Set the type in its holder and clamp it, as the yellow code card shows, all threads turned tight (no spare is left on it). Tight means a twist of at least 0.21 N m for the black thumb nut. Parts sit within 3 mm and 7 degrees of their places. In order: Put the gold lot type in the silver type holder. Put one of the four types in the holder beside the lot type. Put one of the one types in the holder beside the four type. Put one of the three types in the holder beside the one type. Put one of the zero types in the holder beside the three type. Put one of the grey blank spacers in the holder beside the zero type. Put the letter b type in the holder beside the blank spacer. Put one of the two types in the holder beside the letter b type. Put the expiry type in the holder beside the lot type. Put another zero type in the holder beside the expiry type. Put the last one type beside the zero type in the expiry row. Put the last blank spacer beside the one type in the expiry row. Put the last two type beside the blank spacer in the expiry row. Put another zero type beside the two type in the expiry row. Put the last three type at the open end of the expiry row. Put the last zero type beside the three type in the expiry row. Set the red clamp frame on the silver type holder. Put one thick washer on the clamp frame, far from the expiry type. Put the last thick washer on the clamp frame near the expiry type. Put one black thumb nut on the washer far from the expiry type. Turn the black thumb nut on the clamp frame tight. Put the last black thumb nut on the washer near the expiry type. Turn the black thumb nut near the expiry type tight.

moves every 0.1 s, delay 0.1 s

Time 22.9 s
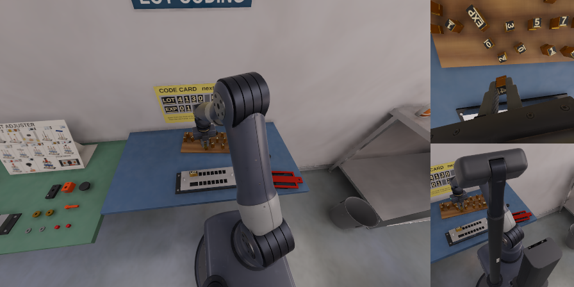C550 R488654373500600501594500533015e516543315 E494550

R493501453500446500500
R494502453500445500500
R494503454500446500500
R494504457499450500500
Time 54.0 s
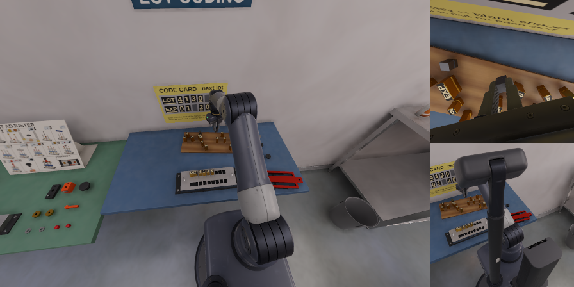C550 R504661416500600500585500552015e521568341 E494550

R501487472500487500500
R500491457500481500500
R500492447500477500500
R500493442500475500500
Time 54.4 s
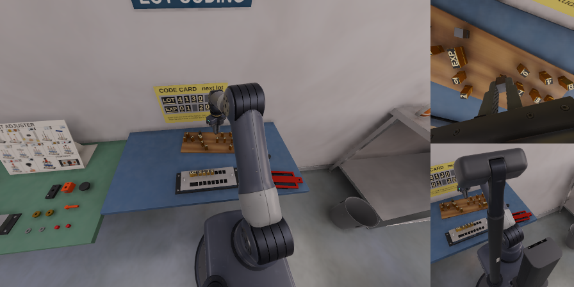C550 R504656402500600500572500569015e522557333 E494550

R500495443500475500500
R500497443499475500500
R500498442499475500500
R501500442499475500500
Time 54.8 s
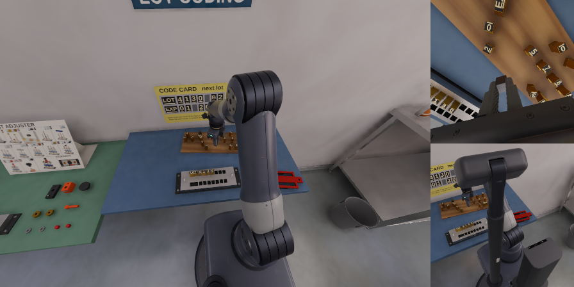C550 R504655377500600501541499591015e523543317 E494550

R501502443500475499500
R501503443500475499500
R500504446499476500500
R501504458499482500500
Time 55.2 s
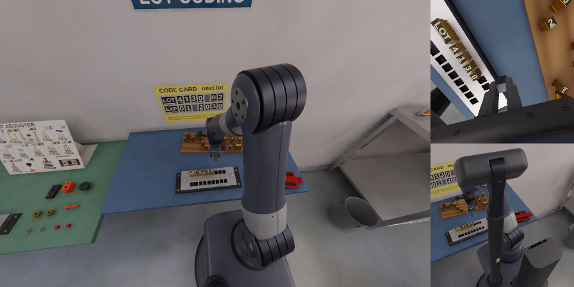C550 R504656353501600501504499600015e524534303 E494550

R501503473499488500500
R501501486
hold
R500499500500500500500
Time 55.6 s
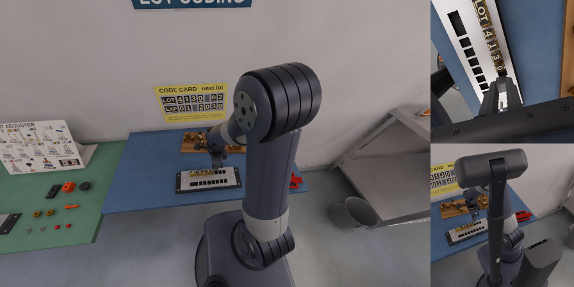C550 R504657343501600500489500599015e524531296 E494550

hold
hold
hold
R501510499
R501520499501500500500
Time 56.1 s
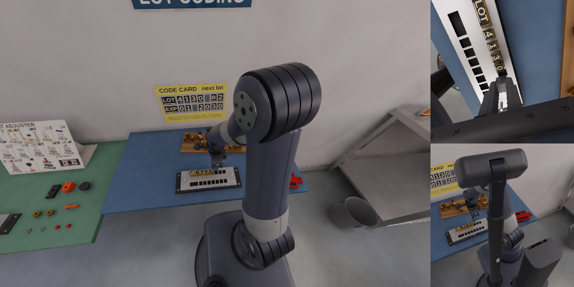C550 R504657343501600500489500599015e524531296 E494550

R501519500
R501514500
R501510500
R501508500
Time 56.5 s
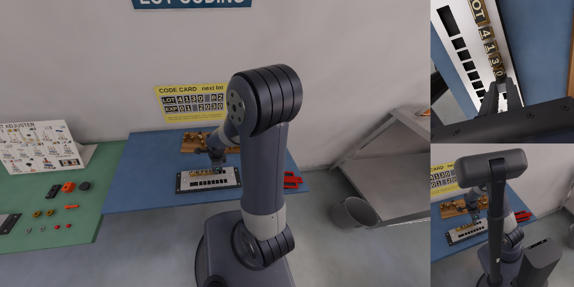C550 R504665343501600501488499599015e522534302 E494550

R501508499
R501508499
R500505499
hold
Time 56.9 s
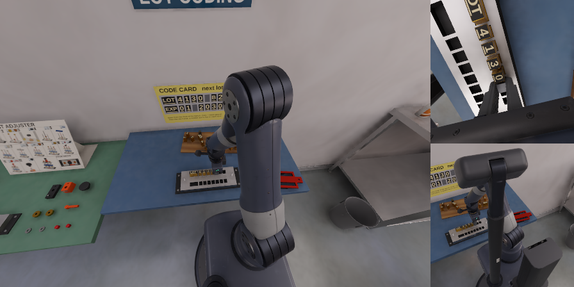C550 R504669343501600501488499599015e520536306 E494550

hold
R501500500
R501500500500501501510
R501500500500501500509
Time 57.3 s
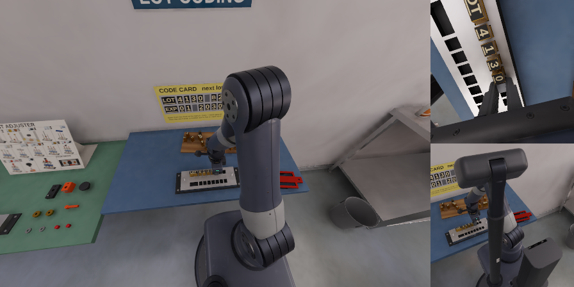C550 R504669343501600501489499599015e520536306 E494550

R501500500500500500500
hold
hold
hold
R500491499
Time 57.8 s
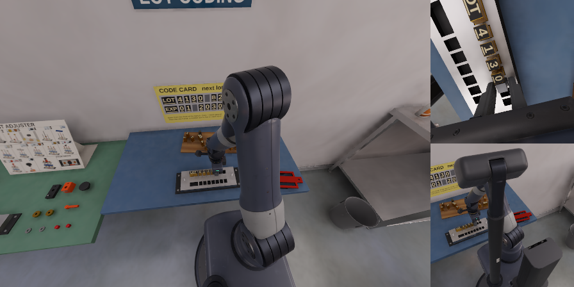C550 R504669343501600501489499599024e520536306 E494550

R501482500
R503479503500499500500
R505482509500497500506
R512487523500494500500
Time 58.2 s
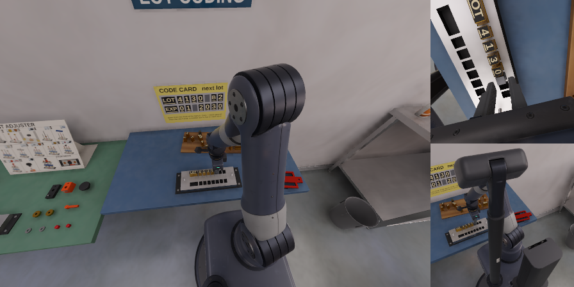C550 R505662344501600501488499599026e522534302 E494550

R520492537500490500500
R525495547500487500500
R527495551500486500500
R527496551500486500500
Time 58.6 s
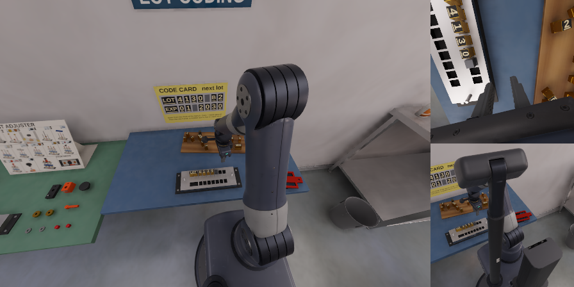C550 R513659360501600501472499596030e526535306 E494550

R528497552500485500500
R527499552500485500500
R527500551500486501500
R527502551501485501500
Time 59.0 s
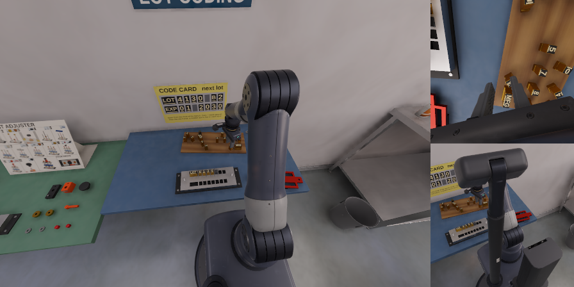C550 R523658380500600500454500589030e531542319 E494550

R527503551501485500500
R526504550501486500500
R526505548501486500500
R520504537501489500500
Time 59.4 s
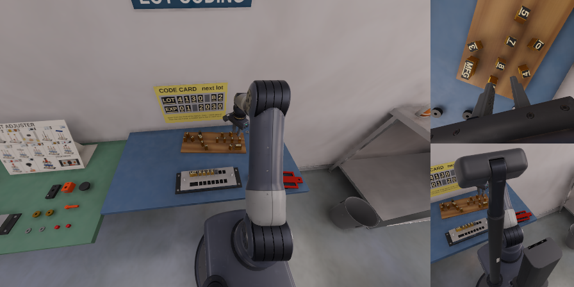C550 R536659405499600500434500575030e537554332 E494550

R513502524501493500500
R506500511
hold
hold
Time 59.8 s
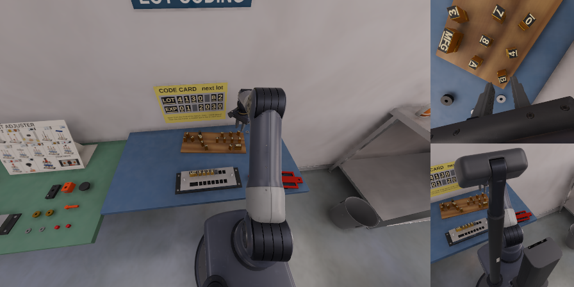C550 R541661414499600500428500569030e540563340 E494550

hold
R500513500
R500525499
R500523499
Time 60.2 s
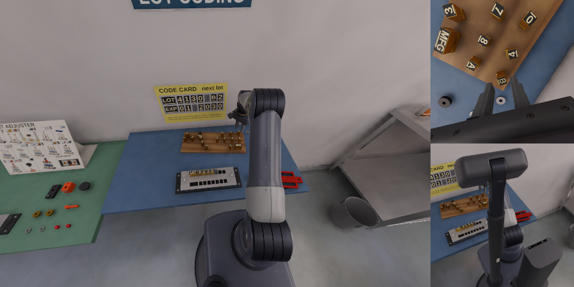C550 R541664415500600500428499569030e540564340 E494550

R500513499
R501506499
R501503499
hold
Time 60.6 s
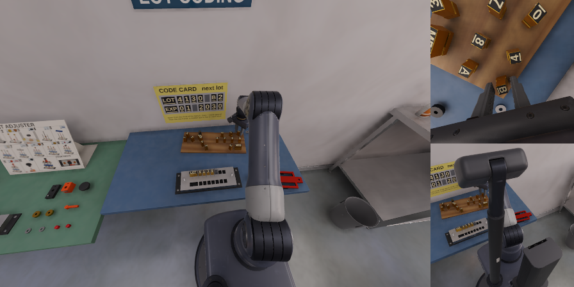C550 R541670415500600500428499569030e540568343 E494550

hold
R500499499500499500470
hold
hold
hold
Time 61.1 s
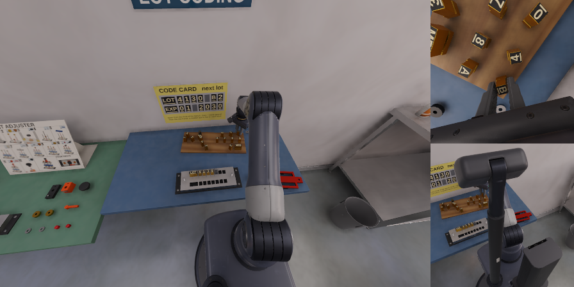C550 R541670415500600500427500568016e540568343 E494550

hold
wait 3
R500490499
R500479499
R500471499
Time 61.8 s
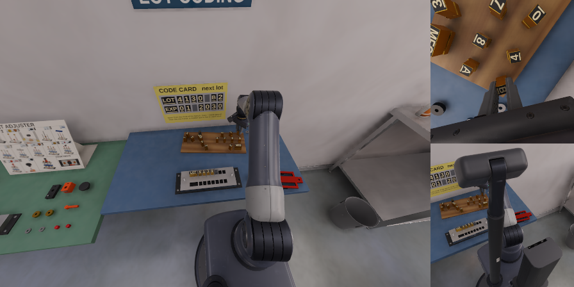C550 R541668415500600500427499568015e540567342 E494550

R499471496500501500500
R494478486500504500500
R488487472500508500500
R482492458499512500500
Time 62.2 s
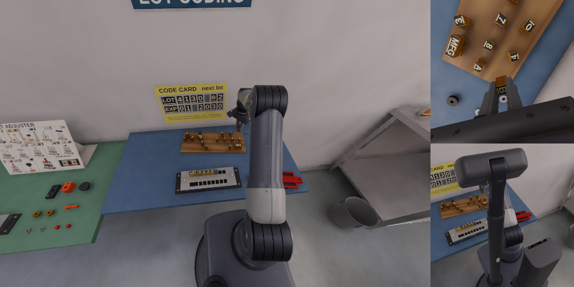C550 R540658412500600500429499570015e539560337 E494550

R478492449499514500500
R476493445500515500500
R475495443500516500500
R476497443499516500500
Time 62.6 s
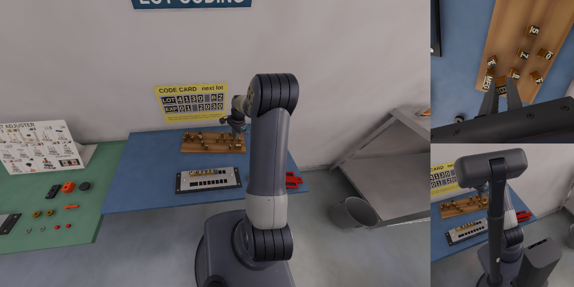C550 R531655392500600501444499583015e535547324 E494550

R476498444499515501500
R476500443499515501500
R476502445499515500500
R476504445499515500500
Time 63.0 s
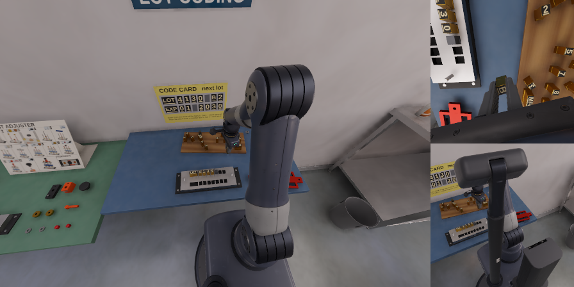C550 R519655365499600501468499595015e531536309 E494550

R478504447499515500500
R483503459500512500500
R489502473500508501500
R495501487
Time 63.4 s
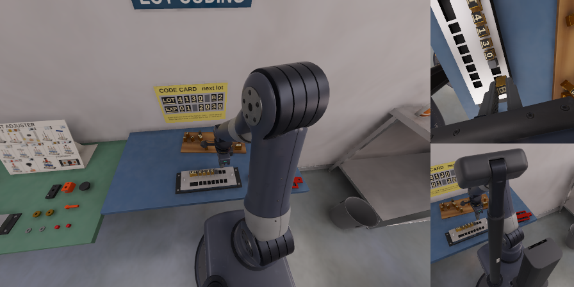C550 R510657345499600501487499599015e527531298 E494550

hold
R500500500499500500500
hold
hold
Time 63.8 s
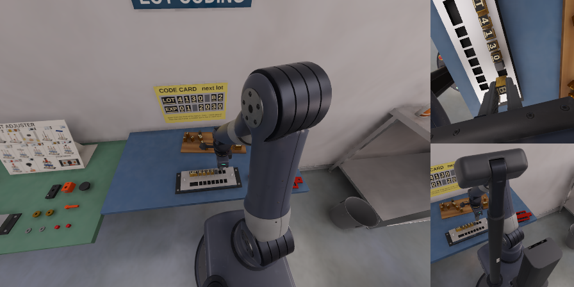C550 R509657343499600500488500599015e527531296 E494550

R501499500
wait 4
R501510500501500500500
R501519500
R500519499
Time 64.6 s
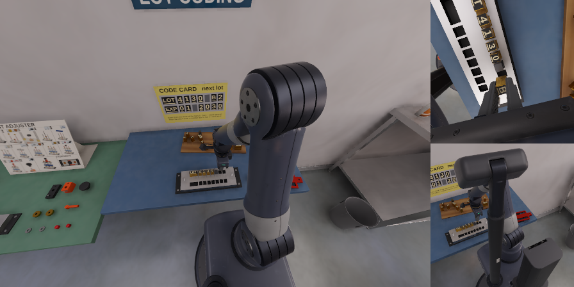C550 R509660343499600500488499599015e527532298 E494550

R500514499
R501510500
R501508500
R501508500
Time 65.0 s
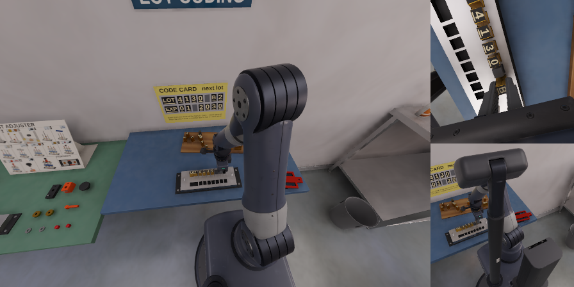C550 R509666343499600500488499599015e524534304 E494550

R501508499
R501505499
hold
hold
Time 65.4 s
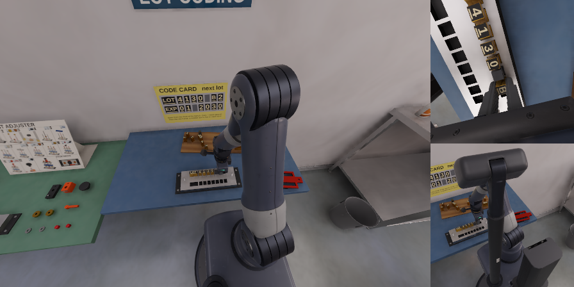C550 R509669343499600501488499599015e524536306 E494550

R501500500500500500510
R501500500500500500509
hold
hold
hold
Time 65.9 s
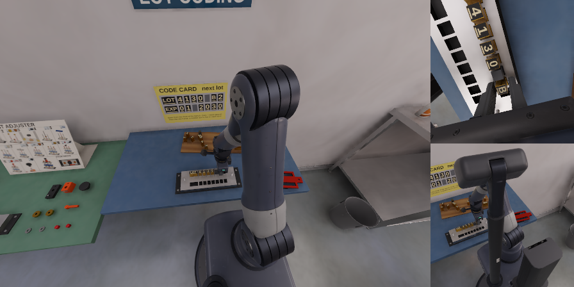C550 R509669343499600500488499599024e524536307 E494550

hold
R500491499
R500482500500501500500
R499479504500504500500
R496481510500510500506
R488486525500524500500
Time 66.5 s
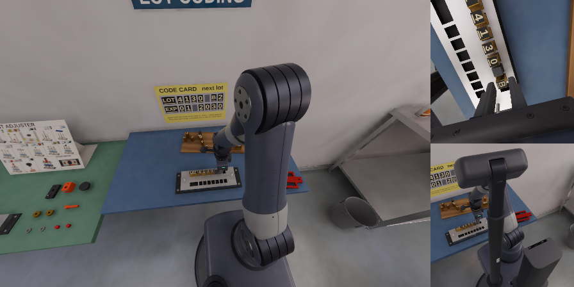C550 R509663344499600501491499600024e525533302 E494550

R481491540499539500500
R476496550499548500500
R474498555499553499500
R473501556500554499500
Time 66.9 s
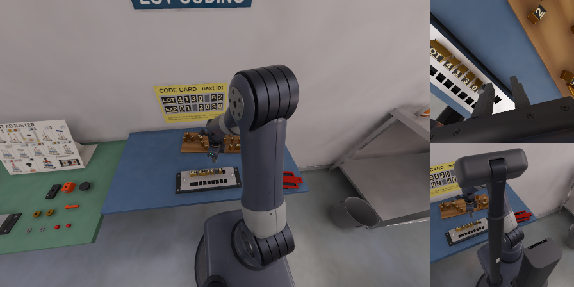C550 R502659359499600500542500591030e522537308 E494550

R475504553500552500500
R481505541501541500500
R488504527501528500500
R494501512501514500500
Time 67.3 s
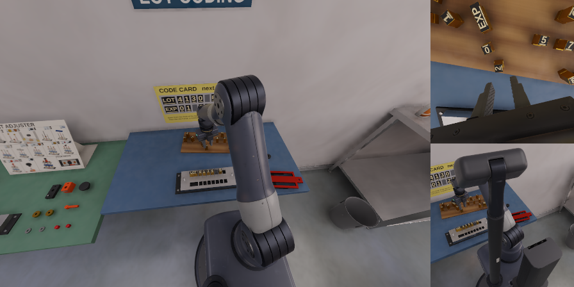C550 R491660381500600500592500540030e516548321 E494550

hold
R500499499
hold
R501502500
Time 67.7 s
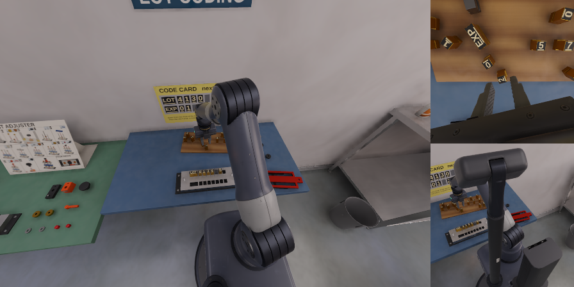C550 R489661385500600501596500528030e514550323 E494550

R501512500
R501522499500499501500
R501522499
R501514499
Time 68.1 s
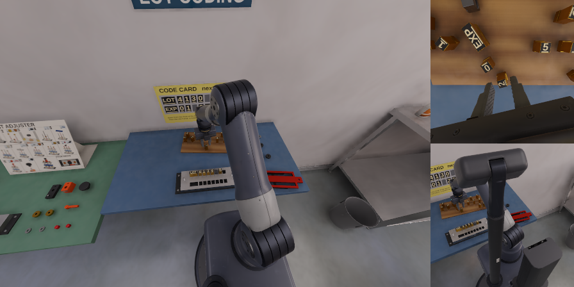C550 R489666385500600501596500529030e514552326 E494550

R501506499
R501502499
hold
R501499499500500500470
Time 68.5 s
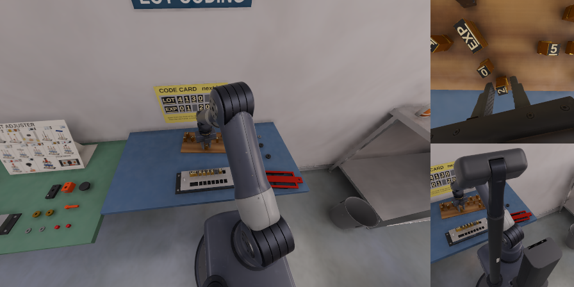C550 R489670385499600500596500529030e513554327 E494550

R501499499
hold
hold
hold
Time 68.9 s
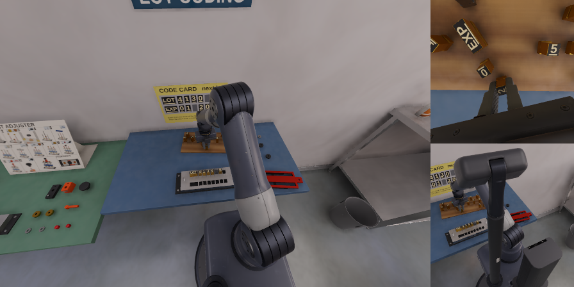C550 R489670385500600500596500529016e513554327 E494550

hold
R500490499
R500479499
R501471499
R502471498500502500500
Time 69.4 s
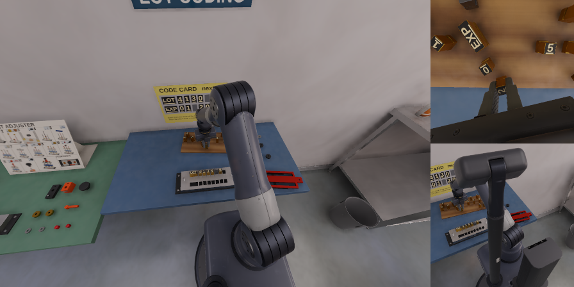C550 R489666385499600501596500529015e514552326 E494550

R507479490500512500500
R513487481500523500500
R518492471500534500500
R522493464499542500500
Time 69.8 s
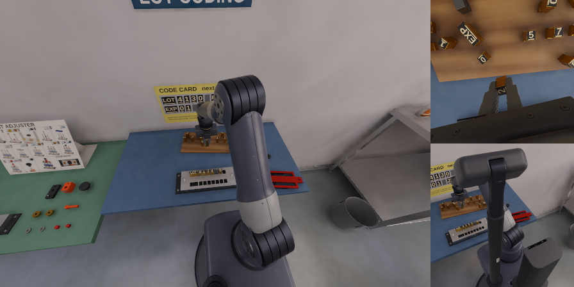C550 R492657381500600501599500512015e517546319 E494550

R524495462499546500500
R525496462499547500500
R524498461500547499500
R525500461500548499500
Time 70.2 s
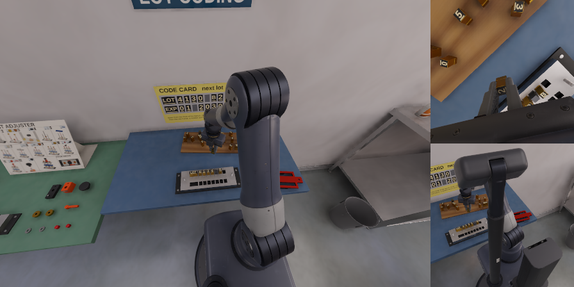C550 R501655365499600500586501448015e522537309 E494550

R524503461499547500500
R522504464499544500500
R518503471499535500500
R512502481500523500500
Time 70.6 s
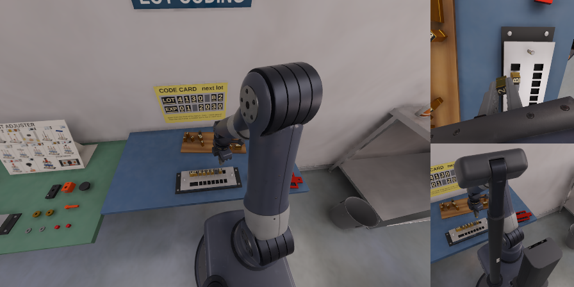C550 R511657349499600500533501406015e528532299 E494550

R506501491500512500500
hold
hold
R501510499500500499500
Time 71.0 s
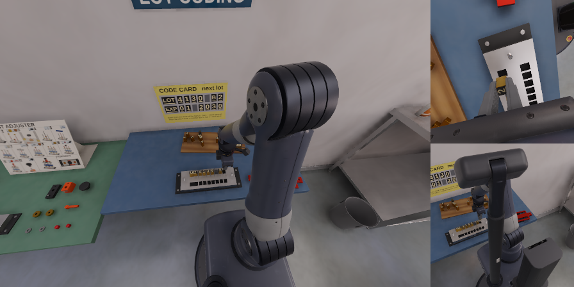C550 R515657344499600500511500401015e529531296 E494550

R500519499
R500519499500500499500
R500513500
R501510500
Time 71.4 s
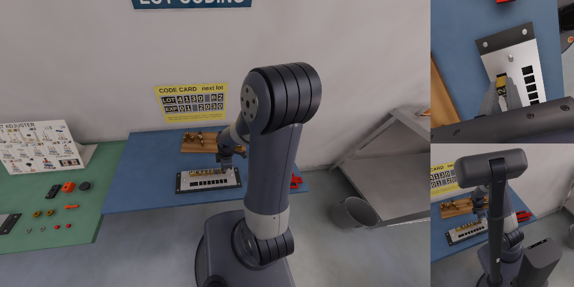C550 R515664344501600500511500401015e527533302 E494550

R501508500
R501508499
R501509499
hold
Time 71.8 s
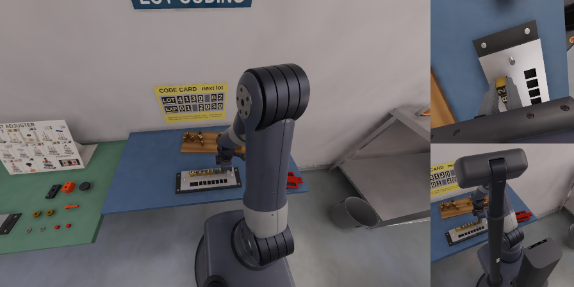C550 R515668344501600500511500401015e526535306 E494550

R501501500
hold
hold
R501501500500500500510
R501501500500500500509
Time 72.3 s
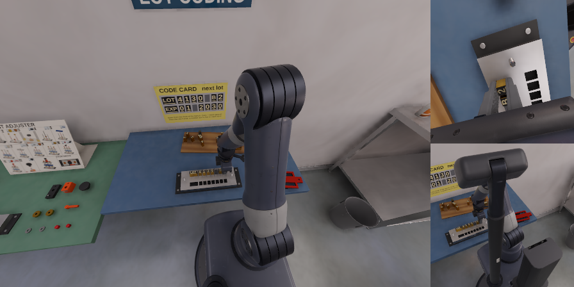C550 R515669344501600500511500401015e526536307 E494550

hold
hold
R500499499
hold
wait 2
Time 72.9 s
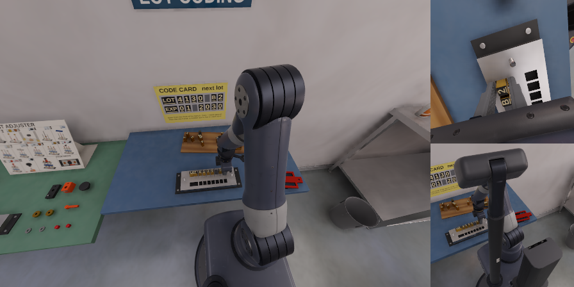C550 R515669344501600500511500401024e526536307 E494550

R501491500
R500482500
R498479503500497500500
R495481509500491500506
R487487523500478500500
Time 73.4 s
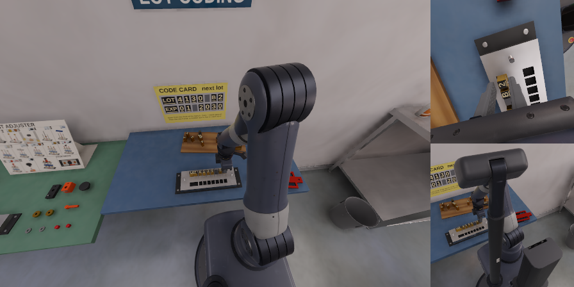C550 R514663344501600500513500401024e527533302 E494550

R479492537500465500500
R473494547500455501500
R471495551500451501500
R470496551500450501500
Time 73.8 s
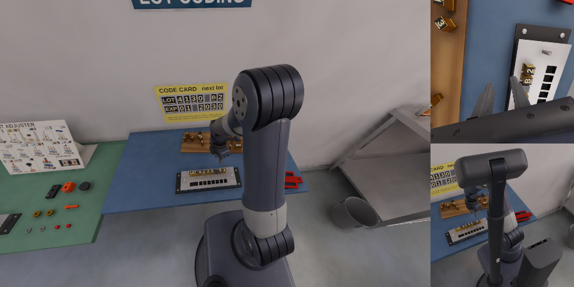C550 R506659359501600500557500418030e524536307 E494550

R471498550500451501500
R471501550500451501500
R470503551501450501500
R470504551501451501500
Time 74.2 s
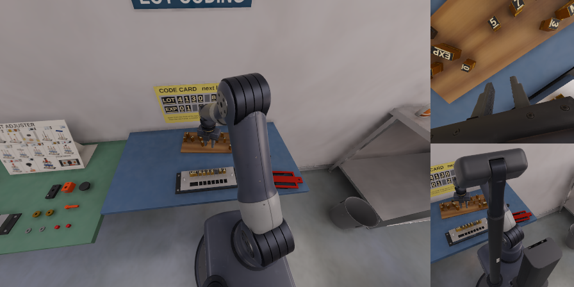C550 R493658381500600500597500478030e517546320 E494550

R472505548501454501500
R479504537501464501500
R486502524501475500500
R494500511501487500500
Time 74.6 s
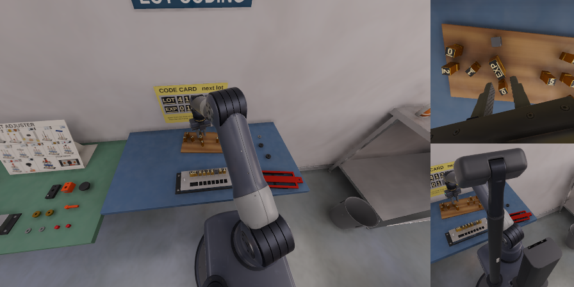C550 R481660400500600499591500542030e510561332 E494550

hold
hold
hold
hold
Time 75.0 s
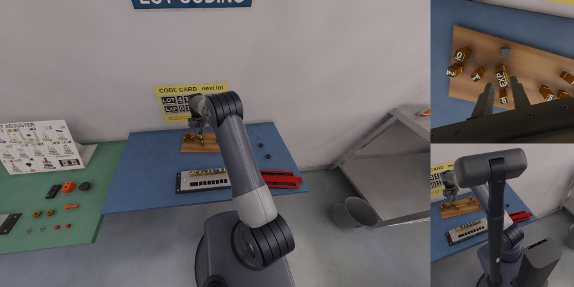C550 R479661403500600500585500553030e509564334 E494550

hold
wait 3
R501512499500499500500
R501524499
R501522499500499500500
